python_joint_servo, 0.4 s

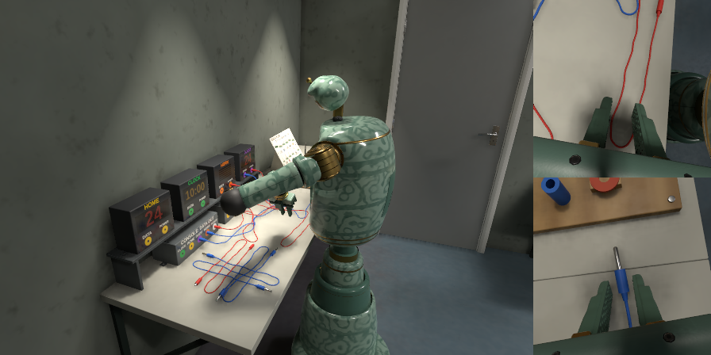R joints 52 86 -97 120 59 -82 166, 257 -505 25, 3 -44 -90, -100 -9 1, 26. L joints 72 34 -99 134 78 -74 28, 262 13 127, -5 -44 -90, -99 11 0, 25. Torso joints 350. Base. Camera -158 1192 753, 38 -86 -34, -92 -39 -2
right.servo_j([0.911, 1.505, -1.700, 2.098, 1.026, -1.425, 2.899])
right.gripper.move(0.026)
left.servo_j([1.262, 0.588, -1.720, 2.346, 1.364, -1.296, 0.487])
left.gripper.move(0.025)
torso.move(0.350)
base.move(0.000, 0.000, 0.000)

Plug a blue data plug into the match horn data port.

right.servo_j([0.897, 1.487, -1.707, 2.073, 1.004, -1.404, 2.905])
